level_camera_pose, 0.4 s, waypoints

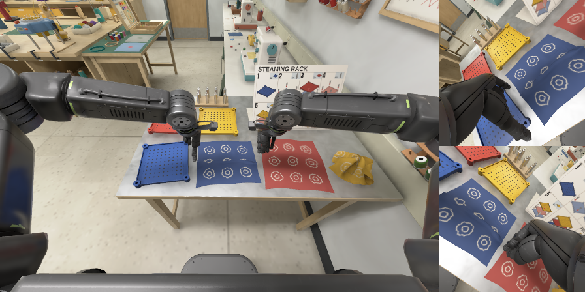R 146 422 331, -1 94 -35, 0 35 94, 0, tips 10 37 102, 19 40 105, 2 42 105, -10 42 103, -23 44 92. L -79 423 330, -1 94 -34, 0 -34 -94, 61, tips 12 10 103, 13 -89 104, 5 -37 63, -8 -33 56, -18 -32 51. Base. Head 0 50. Camera 564, 0 77 64, 100 0 0
R537606333499594465500535594000t500500500i500500500m500500500r500500500l500500500 L480606333499594466500466406061t500500500i500500500m500500500r500500500l500500500 B500500500 E500500

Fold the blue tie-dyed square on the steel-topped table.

R537606333499594465500535594056t499453501i498547500m502494459r502490457l506487462 Lt501501501i499500500m501500500l500500499
